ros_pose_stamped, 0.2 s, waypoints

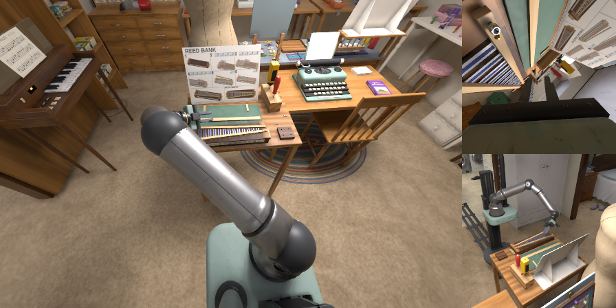R 630 188 877, 45 -82 -37, 75 12 65, 22. Camera 4 143 1447, 57 -5 -82, -10 -100 0
pose: {position: {x: 0.6296, y: 0.1875, z: 0.8775}, orientation: {x: 0.660, y: 0.498, z: -0.083, w: 0.556}}
gripper: {position: 0.0217}

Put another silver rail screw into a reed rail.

pose: {position: {x: 0.6326, y: 0.1455, z: 0.8726}, orientation: {x: 0.767, y: 0.390, z: 0.008, w: 0.510}}
